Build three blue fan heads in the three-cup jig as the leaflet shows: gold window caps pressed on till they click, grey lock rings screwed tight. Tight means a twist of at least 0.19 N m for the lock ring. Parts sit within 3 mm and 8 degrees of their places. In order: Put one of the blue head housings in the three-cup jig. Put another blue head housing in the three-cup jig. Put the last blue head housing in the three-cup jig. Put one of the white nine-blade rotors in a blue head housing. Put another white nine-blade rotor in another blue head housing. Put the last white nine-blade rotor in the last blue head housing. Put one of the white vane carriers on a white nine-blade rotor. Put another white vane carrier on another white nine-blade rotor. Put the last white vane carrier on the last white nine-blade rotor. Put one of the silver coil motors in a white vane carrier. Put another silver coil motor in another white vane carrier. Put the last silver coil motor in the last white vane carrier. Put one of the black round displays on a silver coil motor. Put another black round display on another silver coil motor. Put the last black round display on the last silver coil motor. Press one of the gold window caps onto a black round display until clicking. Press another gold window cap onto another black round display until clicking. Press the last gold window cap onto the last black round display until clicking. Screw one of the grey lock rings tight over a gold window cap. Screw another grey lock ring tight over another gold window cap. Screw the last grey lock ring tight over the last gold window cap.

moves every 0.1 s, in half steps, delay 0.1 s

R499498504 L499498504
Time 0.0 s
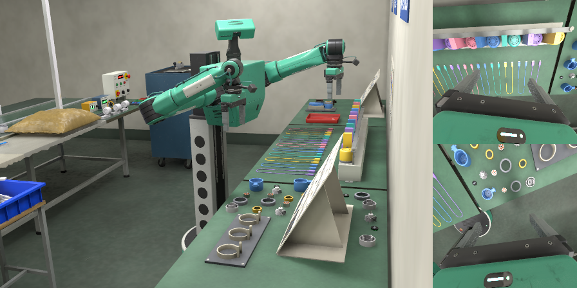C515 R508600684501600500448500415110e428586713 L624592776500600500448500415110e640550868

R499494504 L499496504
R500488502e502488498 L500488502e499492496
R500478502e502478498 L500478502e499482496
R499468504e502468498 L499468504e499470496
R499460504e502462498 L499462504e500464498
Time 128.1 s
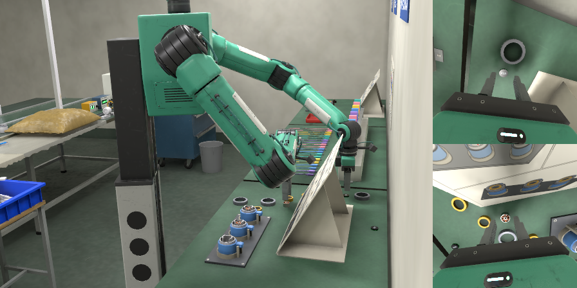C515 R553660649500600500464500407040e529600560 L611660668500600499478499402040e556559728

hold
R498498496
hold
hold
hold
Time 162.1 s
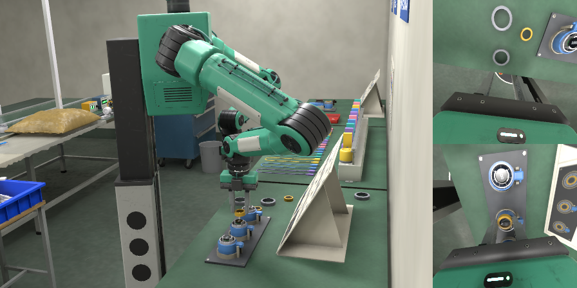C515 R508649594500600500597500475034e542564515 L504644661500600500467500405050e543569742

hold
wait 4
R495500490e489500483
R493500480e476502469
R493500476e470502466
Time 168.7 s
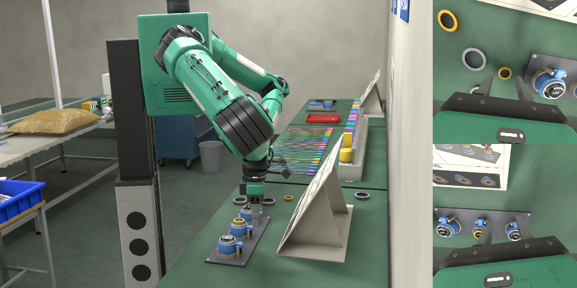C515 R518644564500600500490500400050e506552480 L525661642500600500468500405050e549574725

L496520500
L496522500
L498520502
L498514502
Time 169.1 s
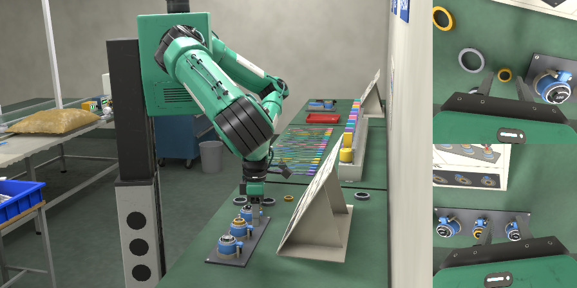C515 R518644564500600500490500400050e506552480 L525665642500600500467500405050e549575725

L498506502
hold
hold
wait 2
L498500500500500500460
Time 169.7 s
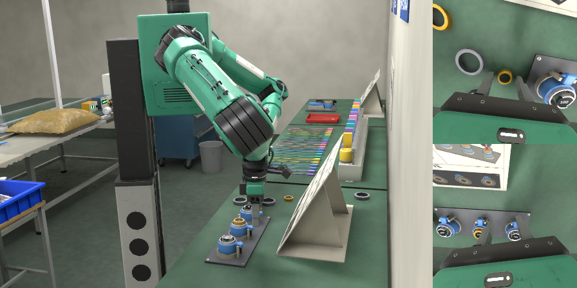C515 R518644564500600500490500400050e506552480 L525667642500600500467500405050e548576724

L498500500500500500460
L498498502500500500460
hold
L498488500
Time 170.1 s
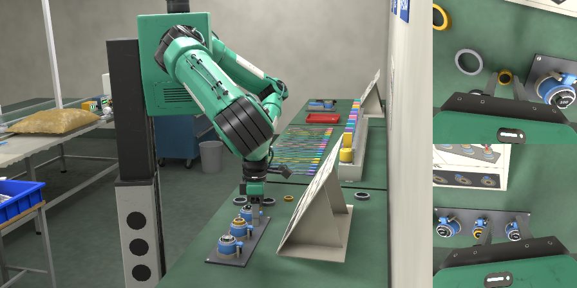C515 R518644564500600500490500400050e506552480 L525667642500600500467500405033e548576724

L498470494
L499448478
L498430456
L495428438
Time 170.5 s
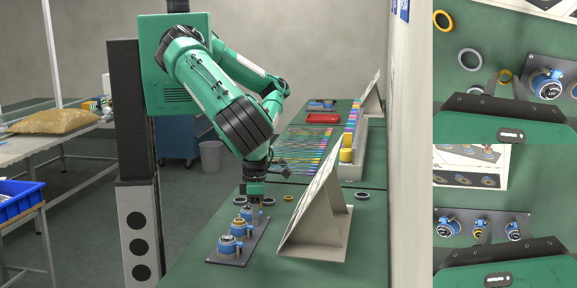C515 R518644564500600500490500400050e506552480 L524657637500600500468500405033e551573721

L494442430
L490462430e510508435
L488480433
L487492441
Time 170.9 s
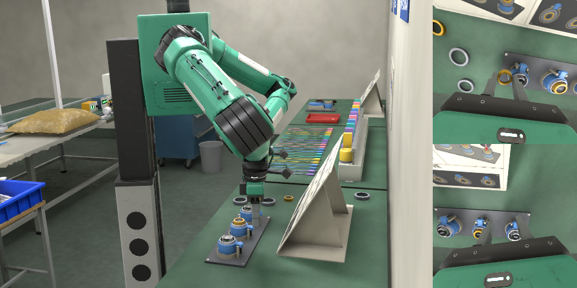C515 R518644564500600500490500400050e506552480 L523649622500600500468500405033e554574707

L487500451
L492502468
hold
L498500500
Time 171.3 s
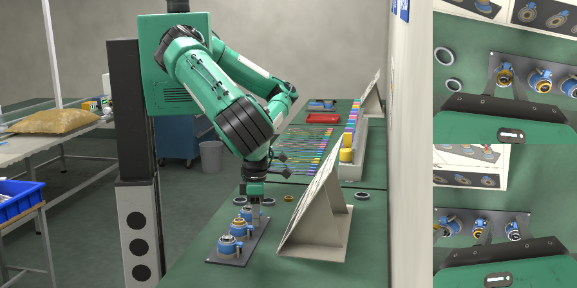C515 R518644564500600500490500400050e506552481 L522649615500600500468500405033e554576700

hold
hold
hold
hold
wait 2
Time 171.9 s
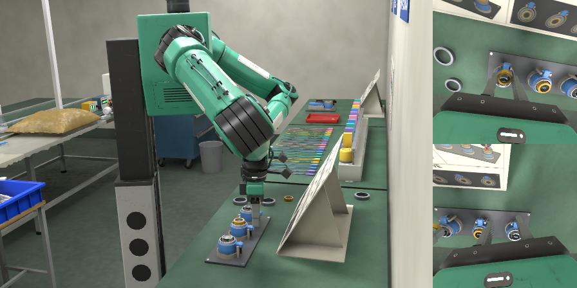C515 R518644564500600500490500400050e506552481 L522649615500600500468500405033e554576700

hold
hold
hold
L498498504
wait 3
L488500505
L478500509
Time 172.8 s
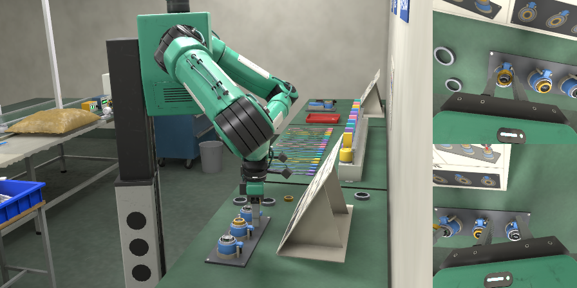C515 R518644564500600500490500400050e506552481 L521649615500600500468500405033e554576700

L473500512500500498500
L475502511
L482504507
L490506505
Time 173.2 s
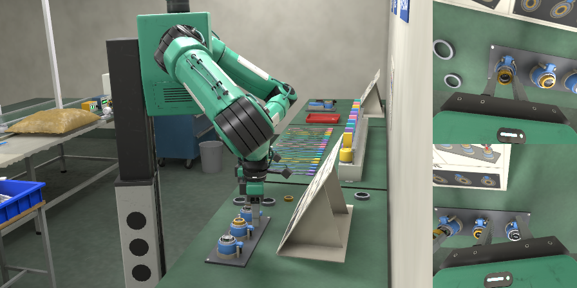C515 R518644564500600500490500400050e506552481 L516650617501600500468500405033e553578700

L494512502
L496518502
L498520502
L498518502
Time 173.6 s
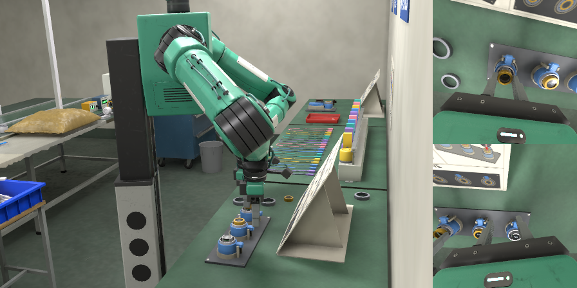C515 R518644564500600500490500400050e506552481 L516653617500600500468500405033e552579700

L498516502
L498514502
L498514504
L500512504
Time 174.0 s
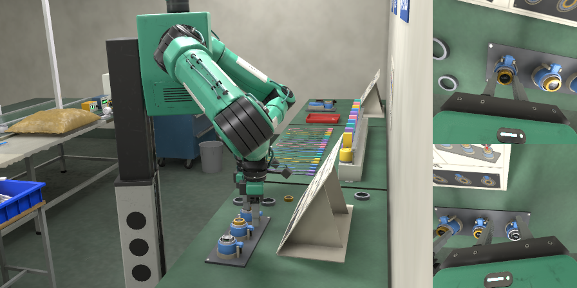C515 R518644564500600500490500400050e506552481 L516655617501600500468500405033e551580700

L498504504
L498498502
L498492502
L498488502
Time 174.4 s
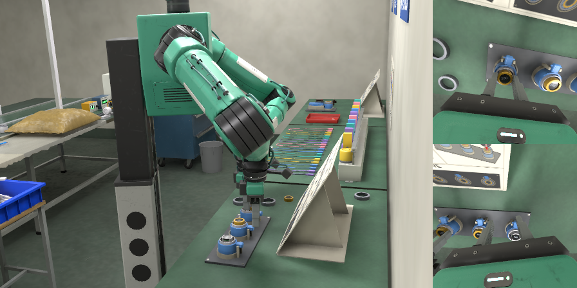C515 R518644564500600500490500400050e506553481 L516654617500600500468500405033e551580700

L498490502
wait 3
L498498502
hold
hold
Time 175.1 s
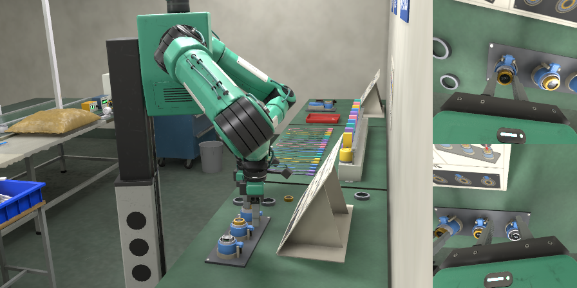C515 R518644564500600500490500400050e506552481 L516653617500600500468500405033e552579700

L498506502
L498512502
hold
L498502502500500500512
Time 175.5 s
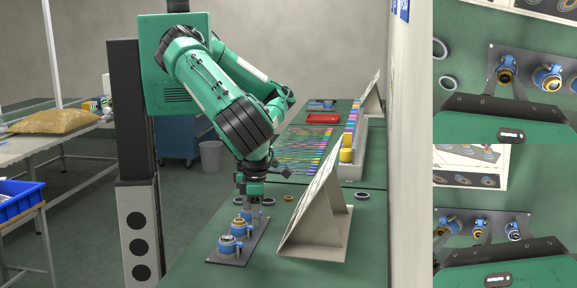C515 R518644564500600500490500400050e506552481 L516655617500600500468500405033e551580700

hold
hold
hold
R498498504 L498496500
R505500518 L498482502500498500500
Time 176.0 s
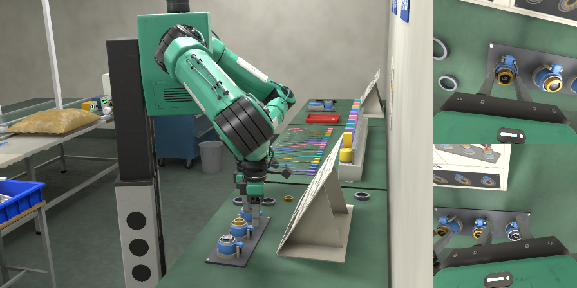C515 R518644564500600500490500400050e506552481 L516655617500600500468500405045e551580700

R514504537500502500500 L498468508498492498500
R528508565498504502500 L498466530498474496500
R537510584 L495472552500454494526e481516559
R541510598500502502500 L492486569500440492500
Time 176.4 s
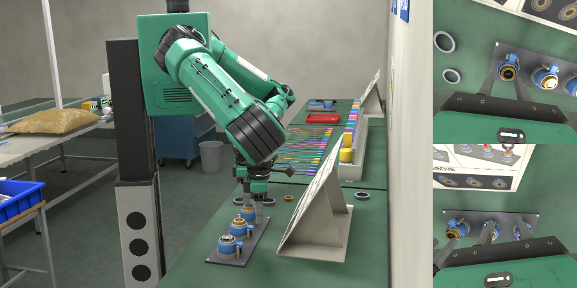C515 R523645573499600500489500401050e512558486 L516649621502600500480500402045e552579703

R544510600500504502500e577546582 L490498575499432490500
R542510600500504504500e573540586 L490510575501432488500
R544510600e565538589 L492518575503432490500
R543512598500504502500e557538589 L492524575505432490500
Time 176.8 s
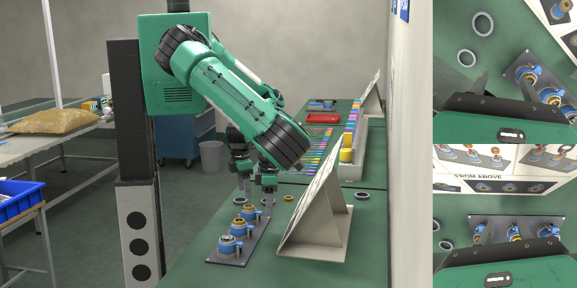C515 R532648594497600500486499401050e528568503 L514649636509600502527500404071e543585719

R543512598502504502500e551532591 L492528575505432490500
R544512600502504502500e545528592 L490530575508432492500
R542512600e541524594 L490530573508434492500
R542512600500502502500 L490528567508440494500
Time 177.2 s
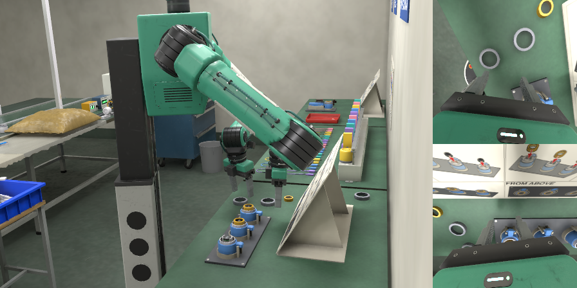C515 R541650615495600500484500401050e539575522 L512655652512599512570501429071e531590732

R541512598500502502500 L491526559508448496500
R539512598 L492518544506460496500
R536512600502502498500e521514599 L494512528504472496500e489496517
R532514602e518510603 L497506514502486498500e504492506
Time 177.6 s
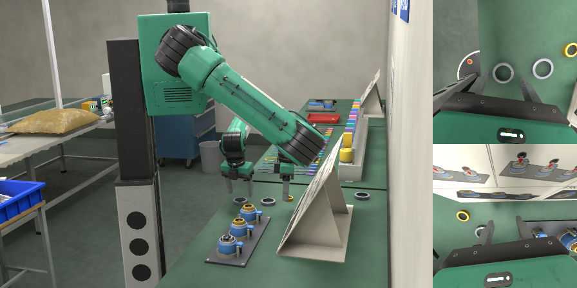C515 R550653636493600500483499402050e545580543 L511660663510597520590500457071e521592741

R527518599500498496500e512508604
R519522591500492494500e503508598 L498498498
R510522580499490490500e499508586
R503518560501490490500e496506564
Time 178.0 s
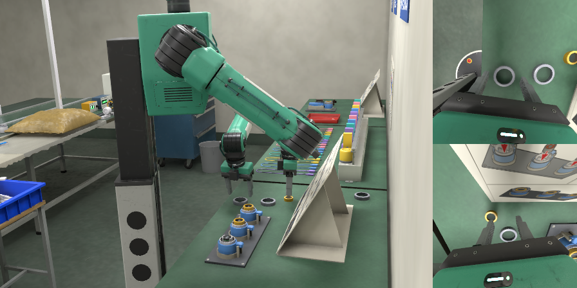C515 R556658656496600500485499401050e548582564 L511661664509597521592500460071e522591742

R500514538502492494500e496504542
R501506518
hold
R500498498500500498500
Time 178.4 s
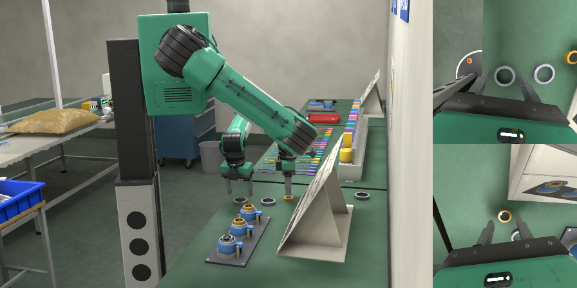C515 R556660663499600500490500401050e547583574 L511661664509597521592500460071e522591742

hold
hold
hold
R498498496
L498500496
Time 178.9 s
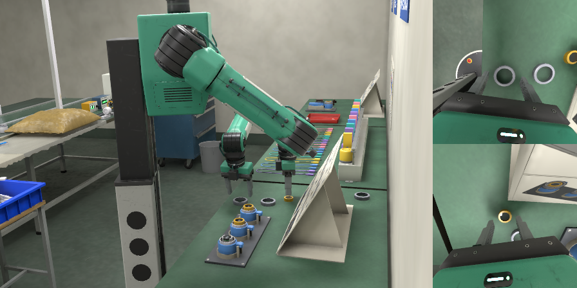C515 R556660663500600499490499401050e547583575 L511661664509597521592500460071e522591742

R500498496
L498498496
hold
R498498498
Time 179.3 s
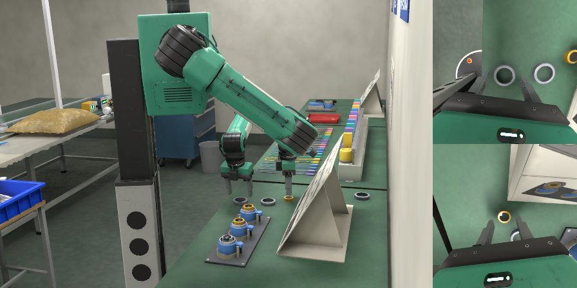C515 R556660663500600499490499401050e547583574 L511661664509597521592500460071e522592742

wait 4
R498504498
R498512500
R498520500
R498524500
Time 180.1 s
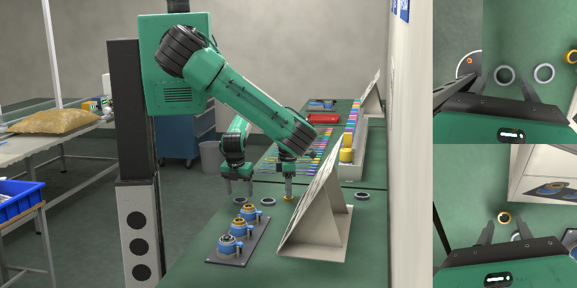C515 R557662663500600499490499401050e547583574 L511661664509597521592500460071e522592741

R498520498
R498514498
hold
hold
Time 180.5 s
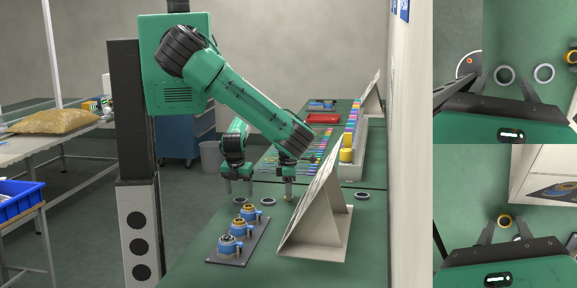C515 R557666663500600499490499401050e545585575 L511661664509597521592500460071e522592741

hold
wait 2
R498498498500500500460
R498498498500500500460
R498498498502500500460
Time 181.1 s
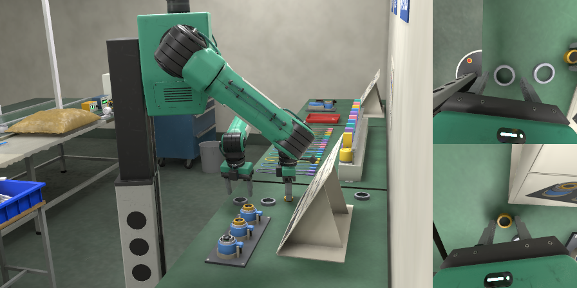C515 R557666663500600499490499401035e545585575 L511661664509597521592500460071e522592741

R498498498502500500490
R498490494500500500490
R497472490500502502490
R496456468500506504500
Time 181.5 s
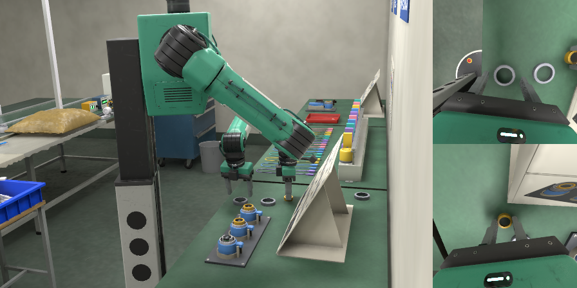C515 R556664662500600500489500401034e546585574 L511661664509597521592500460071e522592741

R490450434500508508500e516482427
R481456407501508510500e511482401
R472466393501506510500e500486392
R464478392e488488390
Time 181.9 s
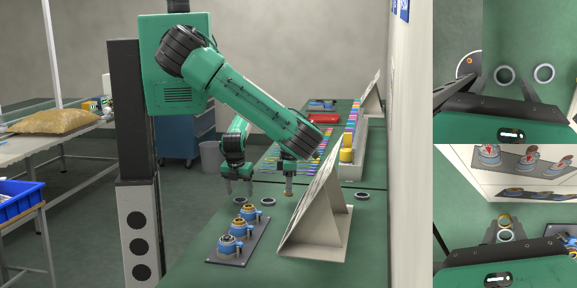C515 R554656649495600501485500401034e548582561 L511661664509597521592500460071e522592741

R458484392500500504500e482488393
R450486395e476486397
R446486397e470484399
R442486401500498500500e467482404
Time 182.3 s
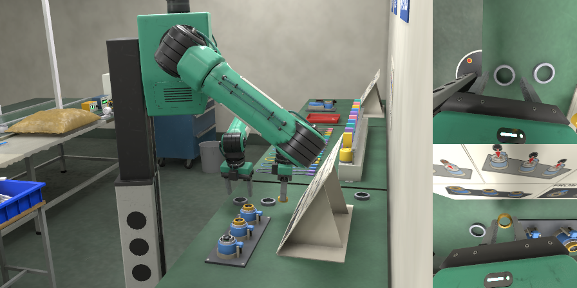C515 R545652626493600501484500401034e544579538 L511661664509597521592500460071e522592742

R441486403498498498500
R439486403498498498500
R441486403500498498500
R439488403500498496500e447468411
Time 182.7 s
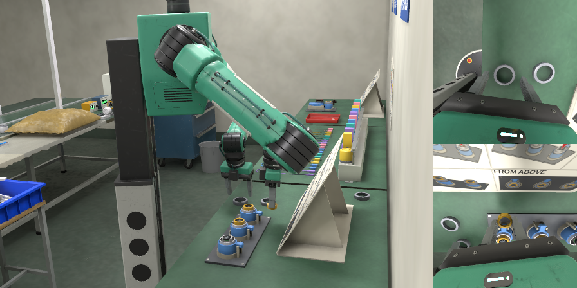C515 R533649606494600501485500401034e536576518 L511661663509597521592500460071e522592742

R437488405
R439488409498500496500
R443490415
R443494417498498498500
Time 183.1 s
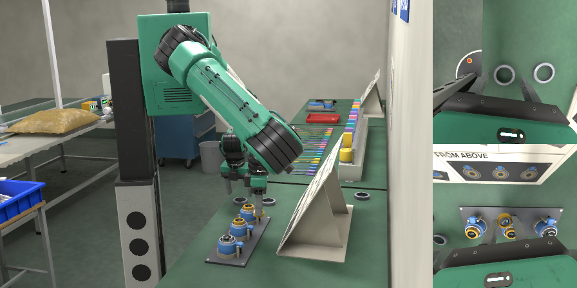C515 R521647586497600500486500401034e523569499 L511661663509597521592500460071e522591742

R441498417500498498500e428454430
R441500417500500496500e426450436
R444504423
R452506437
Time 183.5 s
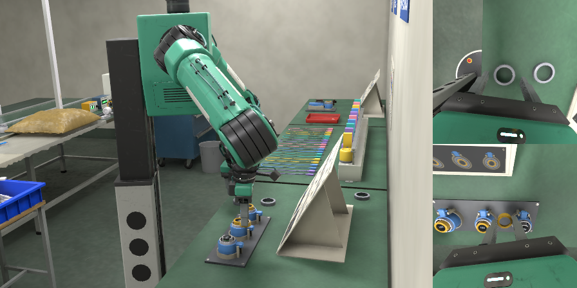C515 R508647567499600500487500401034e504557482 L511661663509597521592500460071e522592742

R465508454500498498500
R478504473
L500500502
hold
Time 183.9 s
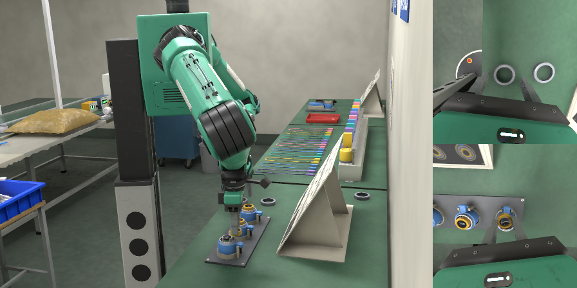C515 R503648560500600500488500401034e497553477 L511661663509597521592500460071e522592742

hold
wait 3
R498500504
hold
hold
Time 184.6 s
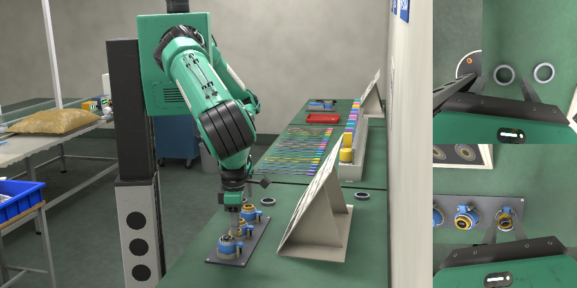C515 R503648560500600500488500401034e497553478 L511661663509597521592500460071e522592742

hold
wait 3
R486498503 L498508500500492500500
R474500505 L498516500500486500500
R470500506 L498524500498486500500
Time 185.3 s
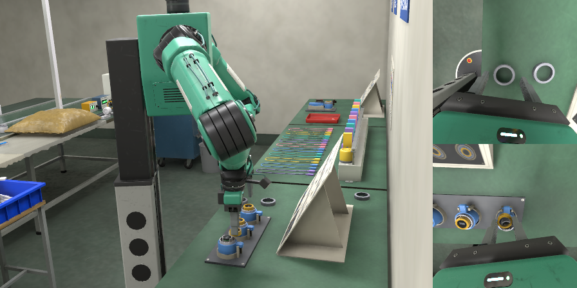C515 R502649561500600500488500401034e497554478 L511662663509597521592500462071e522592741

R476502505 L496526502498490500500
R482504503 L496524502
R488506503 L498516500500498500500
R494510502 L500508500
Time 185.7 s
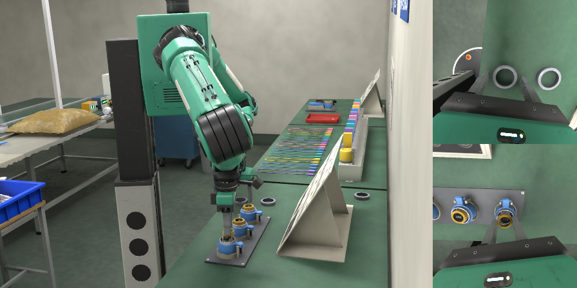C515 R497649561500600500488500401034e495556478 L511667663507597521595500469071e519594741

R498516500
R498518500
R498518502
R498516502e510508507
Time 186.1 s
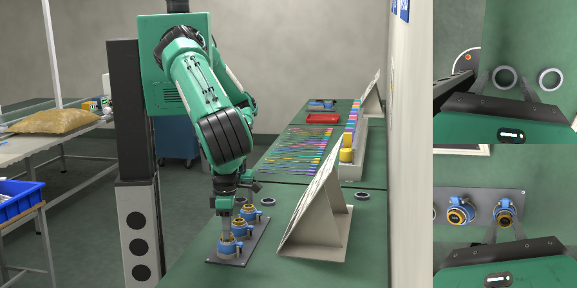C515 R497653561500600500488500401034e496557479 L511668663507597521595500469071e519594741

R498514502
R498514502500502500500
hold
R498504500500500500500
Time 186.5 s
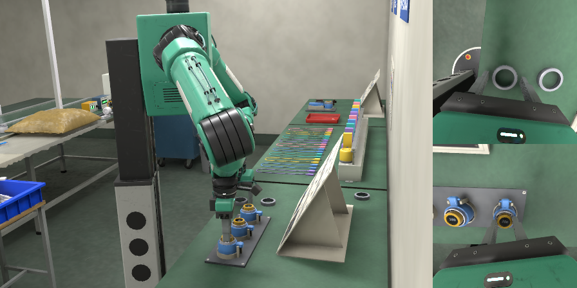C515 R497654561500600500487500401034e497558479 L511668663507597521595500469071e519594741

R498496500
R498492500
R498488500
R498488502
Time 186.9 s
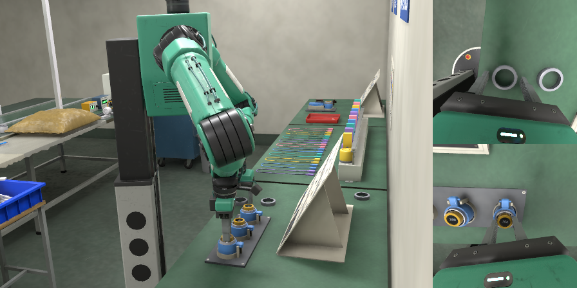C515 R497653561500600500487500401034e496557479 L511668663507597521595500469071e519594741

R498494502
hold
hold
hold
hold
